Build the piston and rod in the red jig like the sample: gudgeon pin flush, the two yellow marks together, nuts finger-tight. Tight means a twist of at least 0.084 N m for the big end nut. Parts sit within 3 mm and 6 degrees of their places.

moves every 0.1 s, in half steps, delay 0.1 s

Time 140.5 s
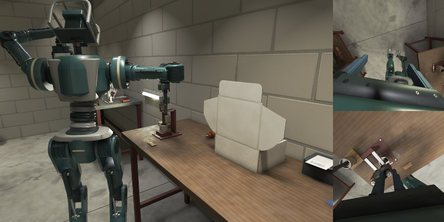C515 R497570576500600500521500402021e509518501 L320510620501600500600499503110e273471565

R500500500502384501500
R500500500502386501500
R500500500502386501500e501502498
R500500500502386501500
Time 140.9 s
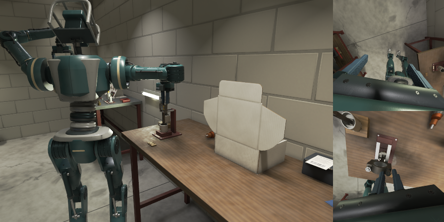C515 R497570575500600500588500453021e509518501 L320510620500600500600500503110e273471565

R500500500502386501500e500502500
R500500500502384501500
R500498500502384501500e502504501
R500498500500386500500
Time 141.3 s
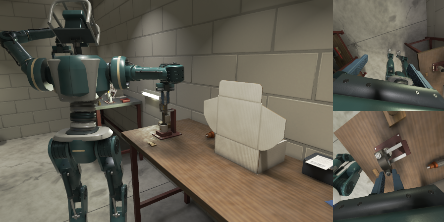C515 R497570576500600500593500538021e509518501 L320510620500600500600500503110e273471565

R500500500502384501500e502504501
R500502500502384501500
R500500500502384501500e501504498
R500500500500386500500
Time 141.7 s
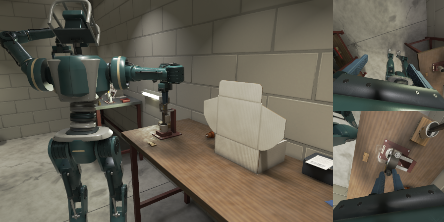C515 R497570575500600500530500595021e509519501 L320510620500600500600500503110e273471565

R500500500500384500500e500506500 Le499500502
R500500500502384501500
R500500500502388501500e498504499
R500500500500410500500
